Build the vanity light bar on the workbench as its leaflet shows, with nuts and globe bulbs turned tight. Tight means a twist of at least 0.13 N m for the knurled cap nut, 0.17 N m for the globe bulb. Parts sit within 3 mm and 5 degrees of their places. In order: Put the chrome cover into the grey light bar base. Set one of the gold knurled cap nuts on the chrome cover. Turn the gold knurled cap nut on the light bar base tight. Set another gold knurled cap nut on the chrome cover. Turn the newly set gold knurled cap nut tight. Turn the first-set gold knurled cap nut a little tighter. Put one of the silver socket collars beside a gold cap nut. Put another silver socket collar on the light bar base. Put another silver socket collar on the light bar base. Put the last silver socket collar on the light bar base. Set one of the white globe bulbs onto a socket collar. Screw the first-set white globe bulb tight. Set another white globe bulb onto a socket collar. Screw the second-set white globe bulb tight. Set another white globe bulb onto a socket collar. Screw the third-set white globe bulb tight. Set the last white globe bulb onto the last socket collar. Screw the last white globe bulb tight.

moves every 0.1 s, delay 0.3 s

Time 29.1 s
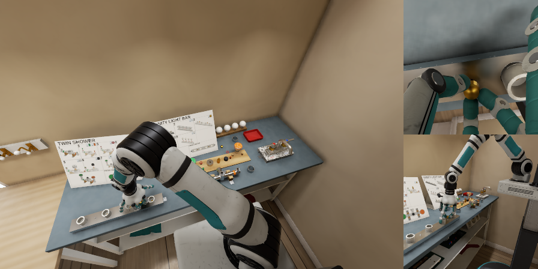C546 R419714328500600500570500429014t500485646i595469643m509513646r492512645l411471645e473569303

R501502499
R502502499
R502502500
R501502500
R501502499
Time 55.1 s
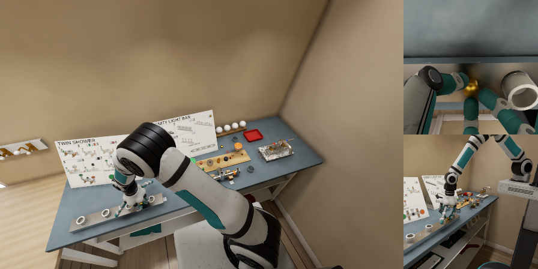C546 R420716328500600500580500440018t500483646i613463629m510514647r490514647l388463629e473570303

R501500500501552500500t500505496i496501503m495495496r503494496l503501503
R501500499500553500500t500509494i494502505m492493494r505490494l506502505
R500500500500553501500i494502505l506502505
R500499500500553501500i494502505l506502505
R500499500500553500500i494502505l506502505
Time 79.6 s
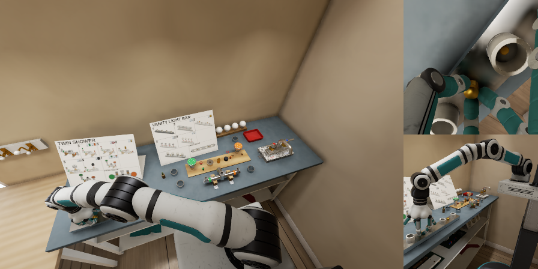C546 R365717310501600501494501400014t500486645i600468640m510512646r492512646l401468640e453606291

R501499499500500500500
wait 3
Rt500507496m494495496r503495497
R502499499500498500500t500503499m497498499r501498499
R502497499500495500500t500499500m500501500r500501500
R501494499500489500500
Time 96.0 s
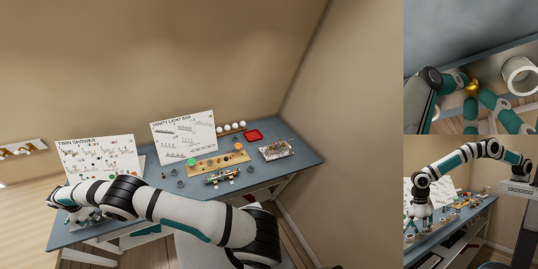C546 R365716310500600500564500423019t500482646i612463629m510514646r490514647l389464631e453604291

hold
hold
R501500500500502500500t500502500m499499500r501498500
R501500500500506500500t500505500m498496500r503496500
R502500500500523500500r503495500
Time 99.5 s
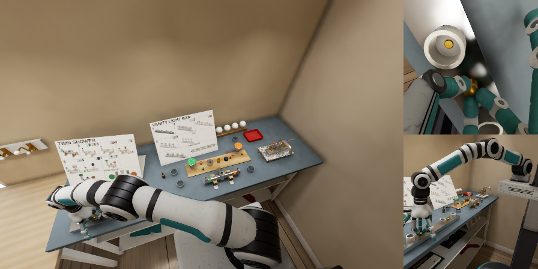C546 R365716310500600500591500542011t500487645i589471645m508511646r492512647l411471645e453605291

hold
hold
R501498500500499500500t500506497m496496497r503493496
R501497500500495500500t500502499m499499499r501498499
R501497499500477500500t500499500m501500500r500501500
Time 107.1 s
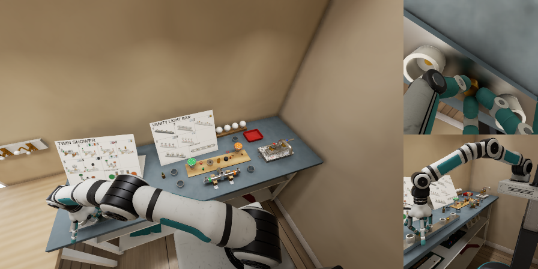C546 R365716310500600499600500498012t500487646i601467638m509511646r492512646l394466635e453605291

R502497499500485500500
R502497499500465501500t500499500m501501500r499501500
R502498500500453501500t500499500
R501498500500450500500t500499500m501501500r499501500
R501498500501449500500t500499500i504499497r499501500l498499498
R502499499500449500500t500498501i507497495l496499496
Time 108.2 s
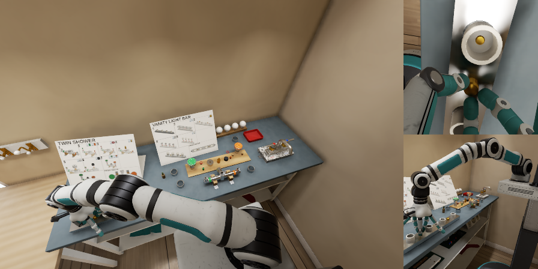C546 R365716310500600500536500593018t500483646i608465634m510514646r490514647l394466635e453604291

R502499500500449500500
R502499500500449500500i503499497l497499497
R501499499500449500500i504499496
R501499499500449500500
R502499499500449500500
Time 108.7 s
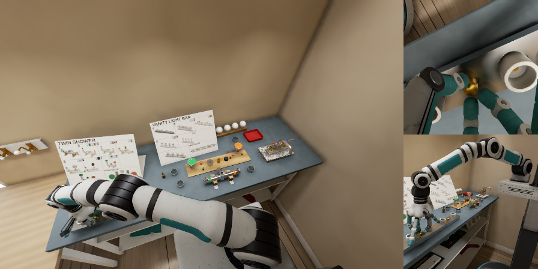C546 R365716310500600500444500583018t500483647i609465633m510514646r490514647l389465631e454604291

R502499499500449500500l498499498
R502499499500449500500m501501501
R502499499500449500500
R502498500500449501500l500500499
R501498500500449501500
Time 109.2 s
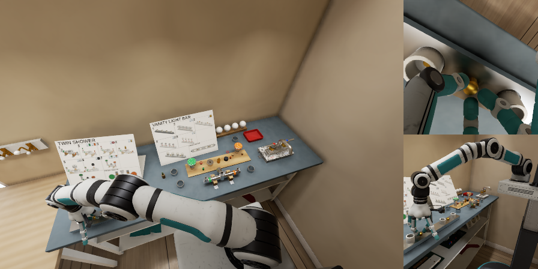C546 R365716310500600500400500500018t500483647i610465632m510513646r490514647l388464630e453605291

R501498499500449500500
R502499499501462500500
R502499499501483500500l498499498
Rl498499498
hold
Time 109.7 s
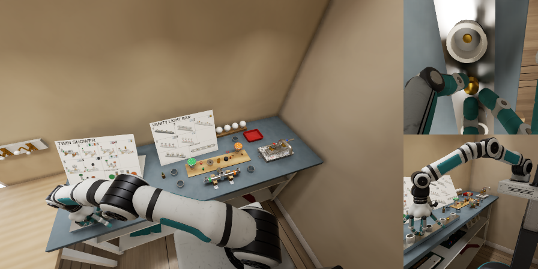C546 R365715310500600500443500418018t500483647i609465632m510514647r490513646l391465632e453604291

Rm499499500l496499496
R501500499t500504500m497496500r502497500
R501501499500501501500t500505500m497495499r503496500
R502501499500515501500m497496499
R502500500500536500500t500503498i503499497m498497498r501498499
R502500499499549500500t500505496i501499499m496496496r502497497l499499499
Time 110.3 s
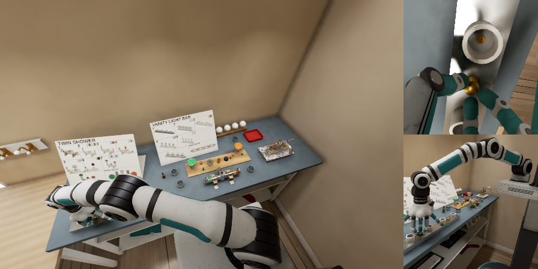C546 R365716310500600500456501410017t500484647i609465632m509513647r490513647l391465633e453605291

R502500499500553500500i499500501r501497497l501500500
R502500499500553500500t500507497i498500501m495495497r502496498l501500501
R502500499500553500500i498501501
R502499499500553500500i499500501m496495498l499500499
R501500499500552500500i495502503r503496498
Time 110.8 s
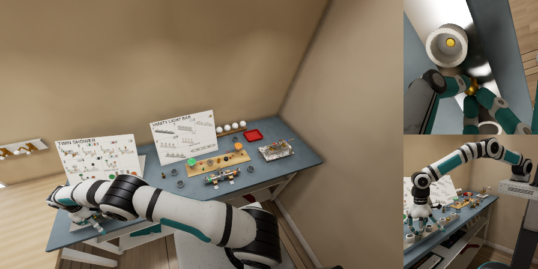C546 R365716310500600500410500456011t500486646i609465633m508511646r492511646l392465634e453604291

R501500499500552500500
R501500499500553500500i497501502l502501502
R501500499500553501500i499500501l503501502
R501500499500552501500
R501500499500552500500r503497498l501500500
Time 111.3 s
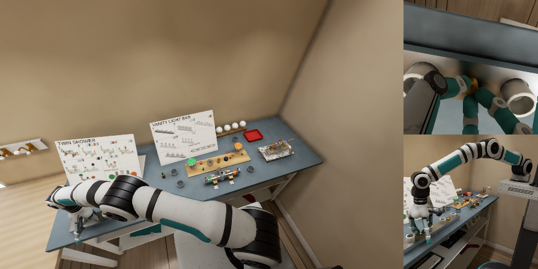C546 R365716310501600500414500551010t500487646i603467637m508511647r492510646l393466635e453605291

R501501499500553500500l502500501
R501501499500539500500
R502500499500517501500
hold
R502501500500500500500
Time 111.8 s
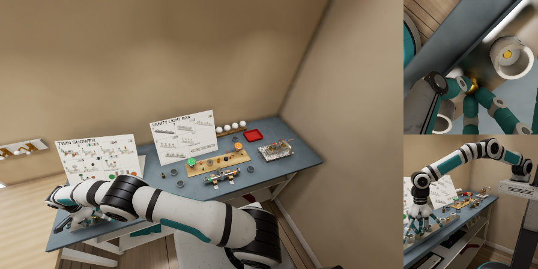C546 R365716310501600500496500600010t500488646i602467638m508511647r492511646l397466637e453605291

hold
R502499499500500500500
hold
hold
Ri499500501r502497498l501501501
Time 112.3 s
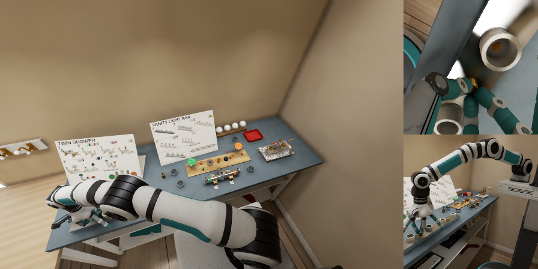C546 R365716310500600500512500599008t500489645i602467638m507510647r492511646l398467638e453605291

hold
R502499499500500500500
Ri500500499
Ri501500499m497497498
Rt500502499i499501500m497496498r503497499l502500501
Ri499501501
R502501499500499500500t500498500i503499498m500500499r500501499l497499498
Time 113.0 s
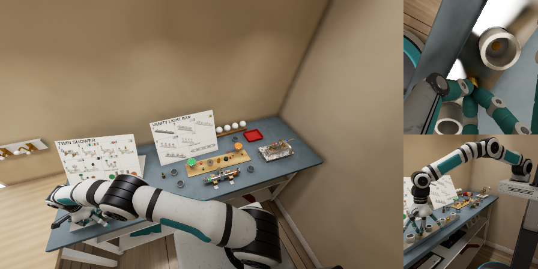C546 R365715310500600500513500599005t500491644i601467639m507509646r493509645l399467638e453604291

Rt500492501i509497494m503506500r497506500l490497493
R502502499500499500500t500488502i511496491m506509501r495509501l489496491
Rt500489503i508497493m506509502l491497492
Rt500494501m505508501l496499496
Rt500499500i504499496m502503500
hold
R501498499m499499500
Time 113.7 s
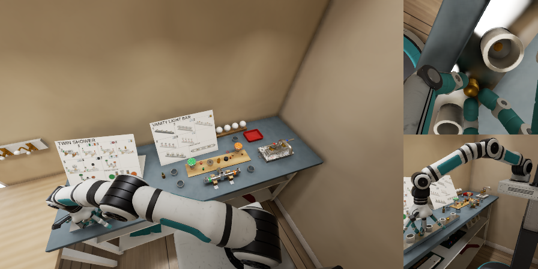C546 R365716310500600500511500599022t500480646i609464632m511515646r489515646l391464633e453605291

R501496499
R502493499
R502486500
R501478500
R501472499
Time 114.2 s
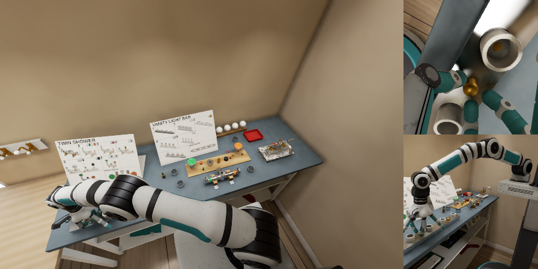C546 R365716310500600500511500599026t500479646i610464632m513517646r488517646l391465632e453604291

R502474499
R502484499
hold
hold
hold
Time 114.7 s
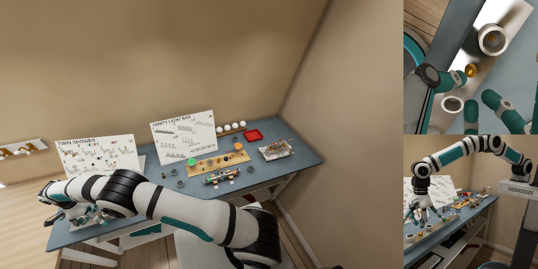C546 R365704310500600500511500599026t500479646i610464632m512517646r488517646l390465632e455597291

Rt500499501i502499498m501501501r499501501l498499498
Rt500486505i497501502m508511505r492511505l503501502
Rt500465507i489504508m522530507r478530507l511503508
Rt500452504i481506512m533546502r467545502l518506512
Rt500449496i484505509m532544495r468544495l516505508
Rt500464493i490503504r478529493l509503504
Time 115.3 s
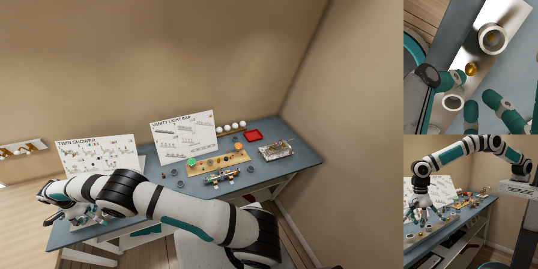C546 R365704310500600500511500599033t500475648i609465633m514520648r486520648l392465634e455596291

Rt500480494i495502501l505502501
hold
hold
hold
Rt500506500i498500500m499498500r501498500l502500500
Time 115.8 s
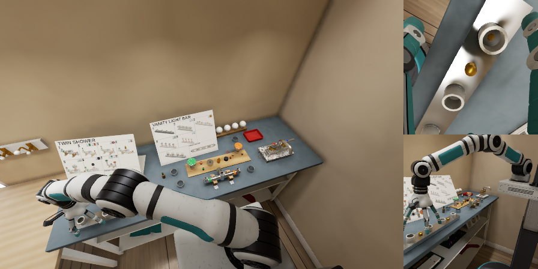C546 R365704310500600500511500599158t500412648i586472647m551571647r448571648l414472647e455596291

Rt500510500i494502500m497495500r504496500l505501500
Rt500511500i492503500m495493500r505493500l508502500
Rt500510499i491503499m494492499r506492499l509503499
Rt500507499i490503499m494492499r506492499l509503499
Rt500506500i490503500m494492500r506492500l509503500
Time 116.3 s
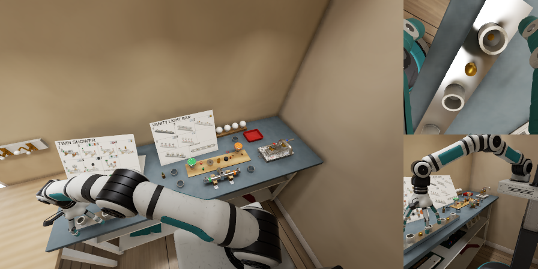C546 R365704310500600500511500599152t500417647i581474647m550568647r450569647l419473647e455596291

Rt500505500i490503500m494492500r506492500l510503500
Rt500505500i490503500m493491500r506491500l511504500
Rt500506500i489503500m493491500r507491500l511504500
Rt500507500i489503500m493491500r507491500l510504500
Rt500508500i489504500m493491500r507491500l510503500
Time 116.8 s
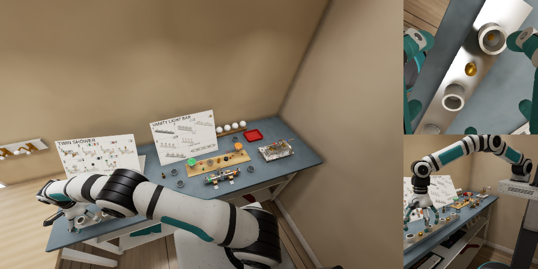C546 R365704310500600500511500599123t500429646i566479647m540556646r459556647l434478647e455596291

Rt500508500i489504500m493490500r507491500l511503500
Rt500508500i489504500m493490500r507491500l511503500
Rt500508500i489504500m493490500r507490500l511504500
Rt500509500i489504500m493491500r507490500l511504500
Rt500510500i489504500m493491500r507490500l511504500
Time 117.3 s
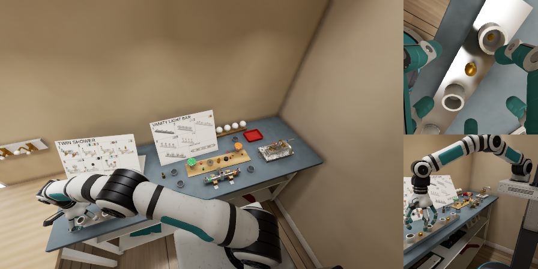C546 R365704310500600500511500599093t500440646i550484647m530542646r469543647l450483647e455596291

Rt500511500i489503500m493491500r507491500l511504500
Rt500511500i489503500m493490500r507491500l511504500
Rt500511500i488503500m493490500r507490500l512504500
Rt500511500i488504500m493490500r507490500l512503500
Rt500511500i489504499l512503499
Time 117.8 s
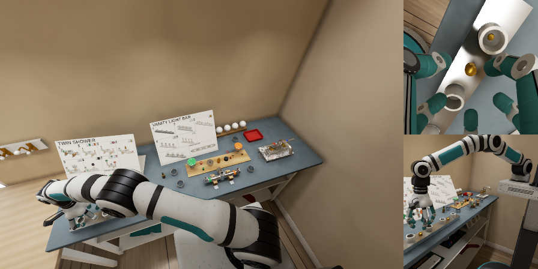C546 R365704310500600500511500599060t500455646i533489647m520528647r480528647l466489647e455596291

Rt500511500i494502499r503495499l506502499
Rt500511500i496501499m498497499r503496499l505502499
Rt500508500i499500500m500499500r501499499l501500500
Rt500502499i493502498m496494498r504494498l507502498
Rt500501500i499500500m499499500r501499500l501500500
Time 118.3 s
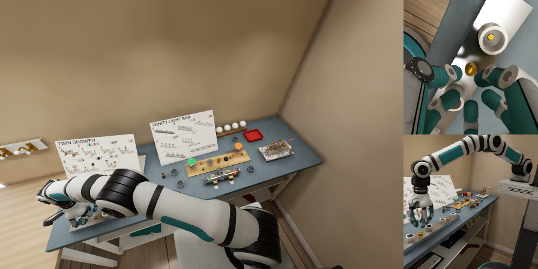C546 R365704310500600500511500599030t500473647i519494646m512517647r488517647l480493647e455596291

Rt500503500
Rt500504499i498501499m498498499r501498499l503501499
Rt500500501i501500501m501501501r499501501l499500501
Rt500499500m501500500r499500500
Rt500500501i503499501m502502501r499502501l497499501
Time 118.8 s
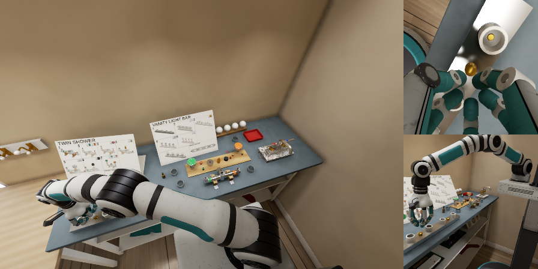C546 R365704310500600500511500599021t500480646i516494646m510514646r490514646l483494646e455596291

Rt500502500i501500500m501501500r499501500
Rl499500500
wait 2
R501508499500485500500
R501517499500470500500
R502522500500469500500
R502521500500476501500
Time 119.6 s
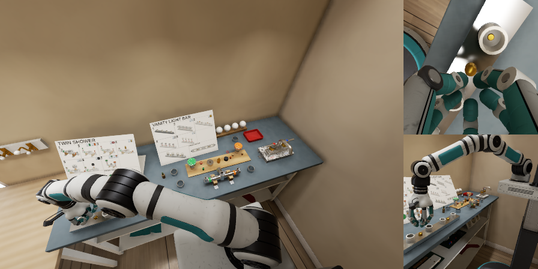C546 R365705310500600500509500600021t500482647i517494646m511515646r489515646l482494647e455596291

R502517499500486501500
R501512499
R501505499
hold
hold
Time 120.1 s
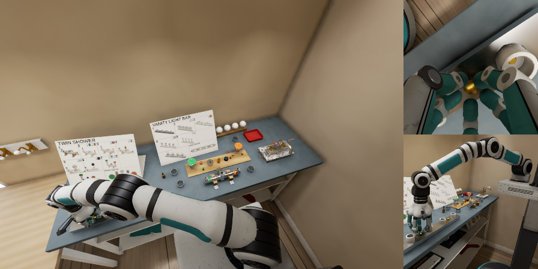C546 R365716310500600500466500594021t500482647i517494646m511515646r489515646l482494647e454603291

R502500500t500502500i499500500m499499500r501499500l501501500
R502501500500501500500t500505500i496501500m497497500r503497500l504502500
Rt500505500
R502499499500504500500t500501500i496502500m497496500r503496500l499500500
R501499500500517500500t500502499i499501499m499499499r501499499l502500499
R501500500500530500500t500507496i492503495m495493495r504493495l509502495
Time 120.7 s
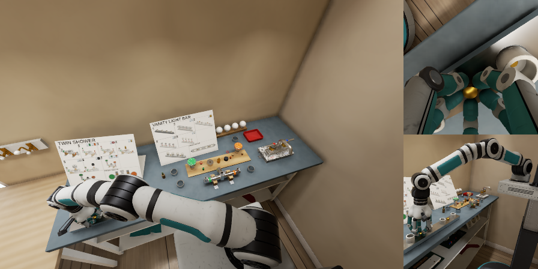C546 R365717310500600500467500594018t500483647i516495646m510514646r490514646l484495646e453605291

R502500499500535500500t500511494i488504492m492490492r507489492l515504492
R501499500500537500500t500511494i488507492m491489492r507488492l515504492
R501500500500538500500t500511494i488509492m488488491r507486492l515503492
R501500500500538500500t500512493i486510490m487488489r507485490l516502490
R501499500500537499500
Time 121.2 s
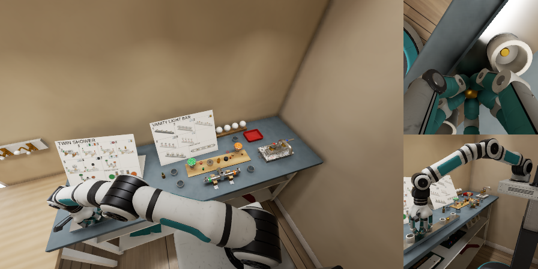C546 R365717310500600500504500600013t500486646i512493646m510511646r492513646l486497646e453605291

R501499500500534499500l517502490
R502500500501522500500m487489490r506485491
R502500500
R502500500500502501500i486511490m486489490r506485491l517500491
hold
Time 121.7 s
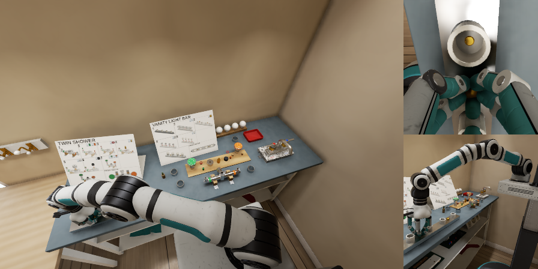C546 R365717310501600499566500575012t500487646i512494646m510511646r494513645l487497645e453606291

R501499500t500509495i489507492m490491492r505488493l513500493
R501496500500499501500t500503499i496503498m496497498r502496498l504500498
R502493500500496501500t500499500i501500500m501500500r500501500l500501500
R501493500500481501500l499500500
R501495500500465500500m501501500r500501500
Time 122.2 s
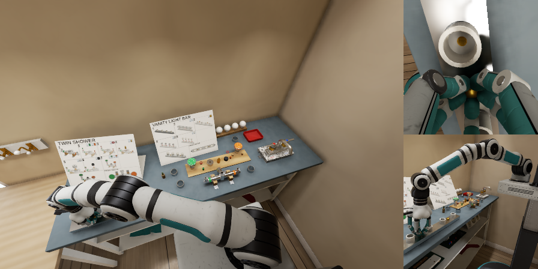C546 R365717310501600500571500570012t500486646i512494646m510511646r493512645l487497646e453606291

R502499499501457500500t500498500i501499500m501502500r499502500l498500500
R502499499500456500500t500497500i503500500m500503500r498502500l497499500
R502499499500456500500i504500501r497501501l497498501
R501499499500458500500t500498501m500502501
R501501499500468500500
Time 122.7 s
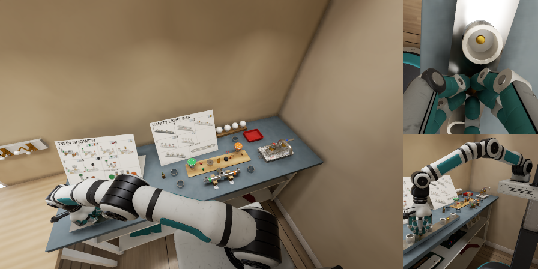C546 R365716310500600500534500594015t500485646i513494646m511512646r493513646l486497646e453604291

R502503499500479500500t500499500i501500500
R502503499500490501500
R501500499500497501500
Rl499500500
hold
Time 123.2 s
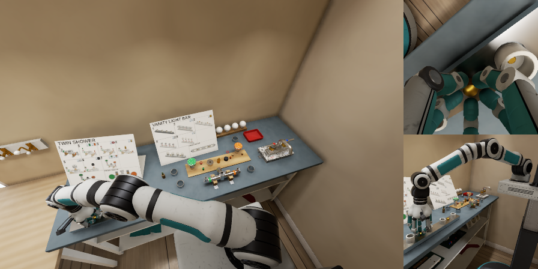C546 R365717310501600500469500595020t500482647i517494646m511514647r490515647l483495646e453605291

R502499500t500501500i499501500m498499500r501499500l501500500
R502500500t500504500i496502500m496496500r503496500l504501500
R502500500500501500500
R502500499t500504500i496502500m497496500r503496500l499500500
R502500499500504500500t500502499i497501499m497496498r502497498l503502498
R502500499500517500500t500507496i491503494m493491493r506491494l511504494
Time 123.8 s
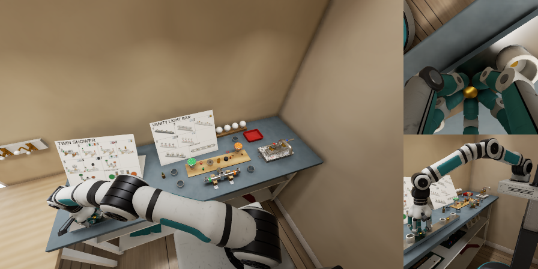C546 R365717310500600500467500594016t500484646i515495646m509513647r491513647l485495647e453605291

R502500499500530500500t500511493i485505490m489485488r510486489l517506490
R502500499500536500500t500512492i484506489m489485488r510484488l518505489
R501500499500537500500t500512493i486508490m487487489r508484489l517503490
R501500499500537500500t500511494i487510491m485488489r506483490l517501491
R502500499500538500500i488511491r505482490l518498490
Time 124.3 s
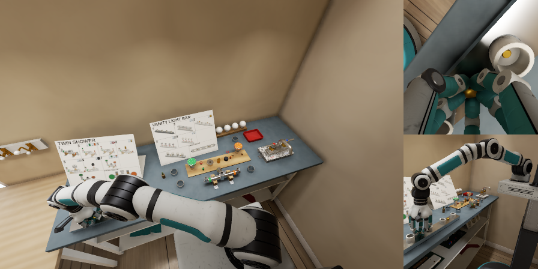C546 R365717310500600500497500600012t500485646i512493645m510510647r494513646l486497646e453605291

R502500499500538500500i488512491m484490489r503481490l519496490
R501500499500535500500i489513491m483491489r502481490l519494490
R501500499500522500500
Ri490514492m483493490r501481490l520492490
R502500499500502500500i490515492m482493490r500480490l520491490
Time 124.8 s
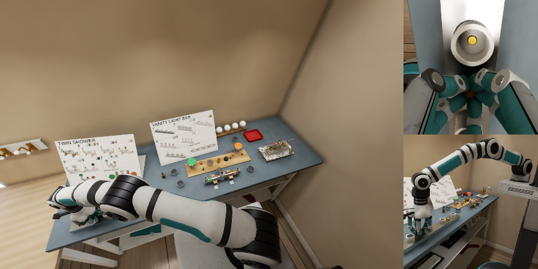C546 R365717310500600500561500579011t500486645i511492645m511508646r496513646l486500645e453605291

hold
Rt500508496i491507494m489492493r503486492l515497492
R502498498500500500500t500503498i497501498m497497498r501495498l506500497
R501495498500496500500t500500499i500496500m503499500r501502500l500503499
R501496498500481500500t500500499i500496500m503500500l499503499
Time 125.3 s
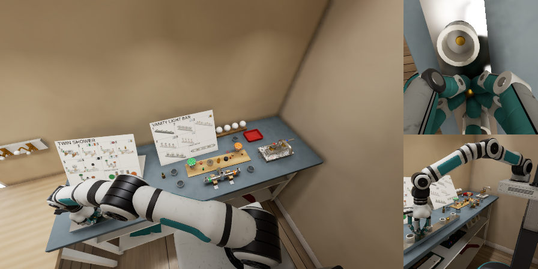C546 R365717310500600500571500571010t500486646i511498644m508509645r495512645l486496646e453605291

R501498498500465500500t500498500i501496500r500503500l497502500
R502498499500457500500t500497501i503498501m503504500r497503500l497499501
R502498500500456500500i504499501m501504500r496502500l498498501
R502498500500456500500i504500501m501504501r496501501l498497501
R501499499500458500500i503501501m500503501r497500501
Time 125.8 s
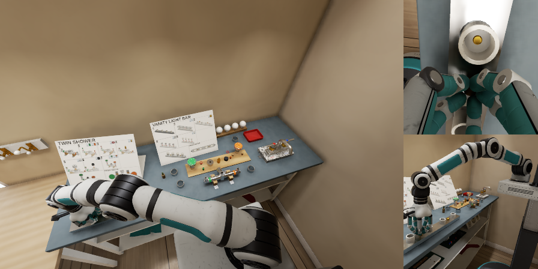C546 R365716310500600500541500591013t500484645i512493644m511509646r495514645l485499645e454604291

R501501499500468500500i502501501r498500501l499498501
R502503499500480500500t500499501r498500501
R502502500500490500500m500501500
Rr499500500
Rl499500500
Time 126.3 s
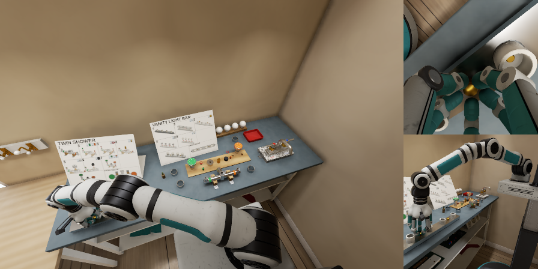C546 R365716310501600500472500596019t500482646i517494646m511514646r490515646l483495646e453605291

hold
Rt500502499i499501500m499500500r501498500l501501500
R501500499t500506499i496502500m497497500r503496500l503502500
R501501499t500505500
R502500499500501501500t500499500i496502500m497497500r503496500l502501500
R502500500500504501500t500501499i498500499m499499499r501498498
R501500500500517500500t500506497i492502496m495494496r505492495l508502496
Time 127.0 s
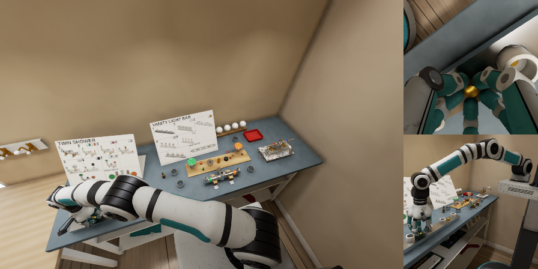C546 R365717310501600500467500594018t500484646i516495646m511514646r490514647l485495646e453606291

R501500499500530500500t500512494i486505491m492489492r509488491l514505491
R501500499500536500500t500514493i483507489m490486490r511485489l518505489
R501500499500537500500t500513493i484508489m489488490r509484489l517503490
R501500500500538500500i486510490r507483489l517500490
R501500500500538500500i487512489m487490490r505482489l517497490
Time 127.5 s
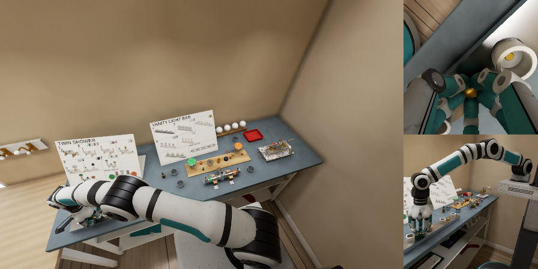C546 R365717310500600500490500599013t500485646i513494646m509511646r492512646l486497646e453606291

R502500500501538500500i488513490m486491491r503481489l518495490
R502500500501535500500i489514491m485493491r501480489l519493490
R502500500500522500500i490515492m484494492r500479490l518492491
R502500500500509500500i490516491m483495492r499479490l519491491
hold
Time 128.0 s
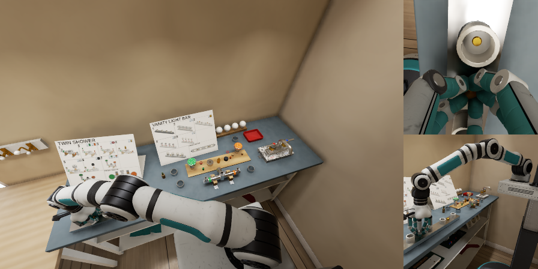C546 R365717310500600500556500583012t500487646i510492645m512507645r497514645l486501645e453605291

R502502499t500511494i492513493m487496494r499480491l517496491
Rt500505497i492502496m497493496r507491494l510507494
R502501498t500502498i495500497m500496498r506495496l506506496
R502498498500496500500t500497500i502498501m504502501r501502500l499503499
R502498499500480500500t500493502i507497503m506506503r497506502l494500502
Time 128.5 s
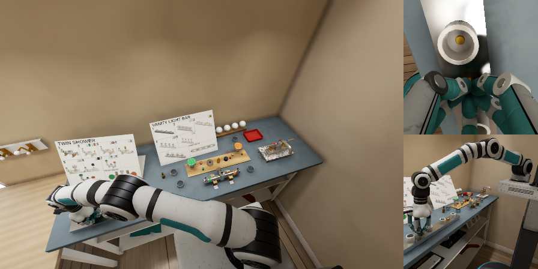C546 R364716310500600500571500570005t500489645i510498644m504509643r492508644l488493645e453605291

R502498499500465500500t500493502
R502498500500458500500i505498502r497505502
R501498499500456500500
R501499499500456500500
R502499499500458500500
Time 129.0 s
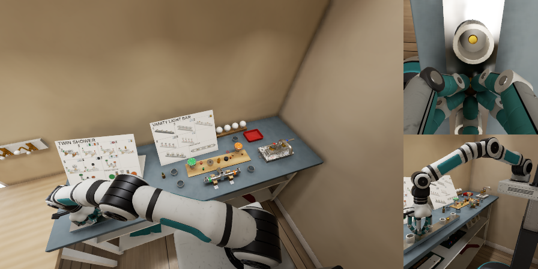C546 R365716310500600500549500587016t500483646i515495646m509513646r491513646l485495646e454604291

R502502499500468500500i502499500
R501503499500479500500
R501502499500490500500
R502500500500497500500
hold
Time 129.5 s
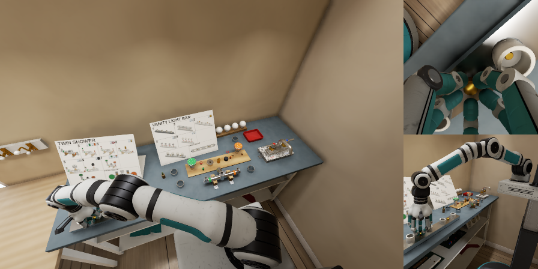C546 R365716310500600500475500597021t500481646i517494647m511515647r489515647l483495647e453604291

Ri501500501l499500500
Rt500502500i500500501m499499500r501498500l501501500
R502500499t500505500i496501500m497496500r503496500l504502500
R502501499500501500500i495502500r503495500l504502500
Ri494502500m497496500r503496500l501500500
R501500499500504500500t500503498i496502497m497496497r503496497l505501497
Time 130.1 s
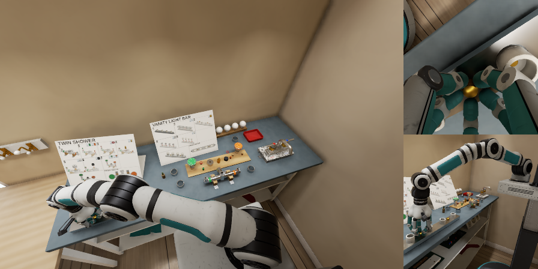C546 R365717310500600500466500594019t500482647i517494647m510514647r489514647l484495647e453605291

R501500499500517500500t500508496i490503493m493491493r507490493l512504493
R502500499500530500500t500512492i484505488m490486488r511485488l518506488
R501500499500536500500t500512493m489486489l518505489
R501500500500537500500i486508490m488487489r509484489l517503489
R501500500500538500500i488510491m486488489r506483489l518500490
